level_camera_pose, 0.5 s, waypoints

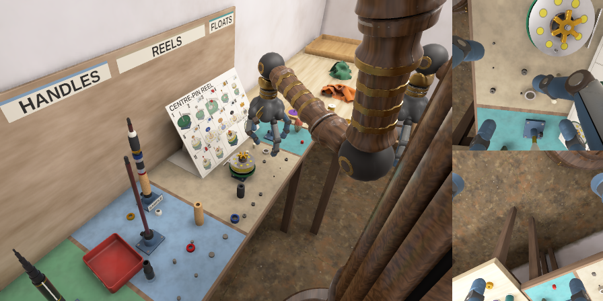R 559 579 761, 0 100 0, -95 0 31, 195, tips 0 -110 179, 109 0 179, 0 109 179, -109 0 179. L 139 634 846, -1 100 -1, -94 -1 -34, 86, tips 0 22 179, 82 0 179, 0 -83 179, -82 0 179. Base. Camera 764, 0 63 78, 100 0 0
R640645440500600500405500531195t500500500i500500500m500500500r500500500 L535658462499600499406499466086t500500500i500500500m500500500r500500500 B500500500

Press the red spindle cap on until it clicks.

L558668477500600500411500454064i477500500m500523500r523500500
